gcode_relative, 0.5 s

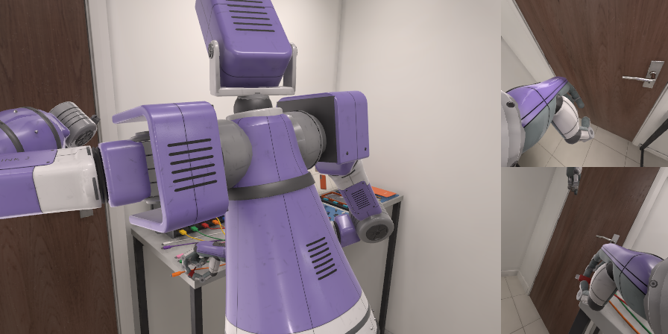R 315 -12 870, 33 52 -79, 69 45 57, 1, tips 18 34 106, 18 57 108, 7 45 63, -10 43 56. L 420 261 1132, 24 -25 -94, -71 -71 0, 12, tips 18 -28 106, 18 -66 108, 6 -44 74, -10 -40 66. Base. Camera -469 435 1428, 74 -62 -27, -64 -77 1

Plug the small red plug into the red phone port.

T1 G91 G1 X2.3 Y-6.4 Z7.4 A-11.5 B16.4 C-5.7 S0.0
T1 M100 (thumb) 0.4 4.5 -1.4
T1 M100 (index) 1.2 -4.5 -2.3
T2 G91 G1 X0.0 Y0.0 Z0.0 A0.0 B0.0 C0.0 S12.5
